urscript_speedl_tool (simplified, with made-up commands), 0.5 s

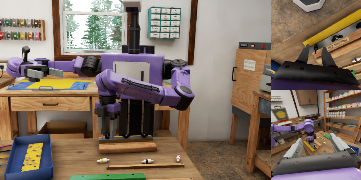R -341 140 974, 88 7 -47, -47 -5 -88, 94. L -103 359 911, 0 100 0, 85 0 -53, 43. Camera 413, 0 20 98, 100 -2 0

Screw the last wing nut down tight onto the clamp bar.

right: speedl(in_tool([0.000, 0.000, 0.000, 0.00, 0.00, 0.00]), a=5)
right: rq_move(0)
left: speedl(in_tool([0.000, 0.000, 0.005, 0.00, 0.00, 1.42]), a=5)
left: rq_move(255)
